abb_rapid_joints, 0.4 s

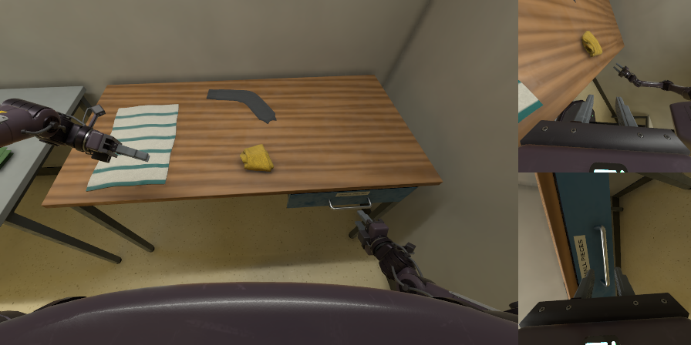R joints -15 61 -48 91 33 -6 -31, 417 -366 741, 85 5 -52, -52 -4 -85, 37. L joints 98 61 -130 66 -37 78 -93, 505 334 992, -5 -89 -46, -48 -38 79, 40. Torso joints 779. Base. Head 0 56. Camera 125 0 1478, 56 0 -83, 0 -100 0
T_ROB_R: MoveAbsJ [-15.3,60.9,-48.5,91.2,33.1,-6.0,-30.8], vmax, fine, tool0;
T_ROB_R: g_MoveTo 36.6;
T_ROB_L: MoveAbsJ [97.7,61.1,-130.5,66.4,-37.0,78.0,-92.6], vmax, fine, tool0;
T_ROB_L: g_MoveTo 39.9;
Set_torso [778.6];
Set_base [0.0,0.0,0.0];
Set_head [0.1,56.0];

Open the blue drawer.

T_ROB_R: MoveAbsJ [-7.9,54.0,-48.5,82.3,27.0,-4.1,-31.9], vmax, fine, tool0;
Set_base [0.2,-0.2,0.0];
Set_head [0.2,56.0];
